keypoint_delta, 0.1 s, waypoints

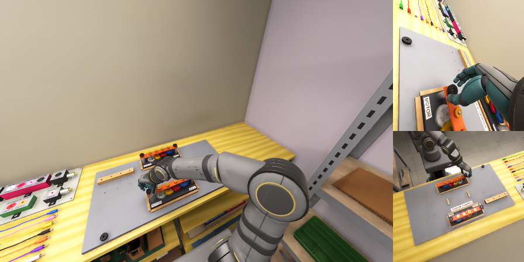R -207 524 333, -5 100 3, -90 -5 43, 29, tips 13 18 105, 20 60 105, 5 61 105. Base. Camera 624, 0 55 83, 100 0 0

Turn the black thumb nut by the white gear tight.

R501503504500499523501501462t500500500i500500500m500500500 B500500500
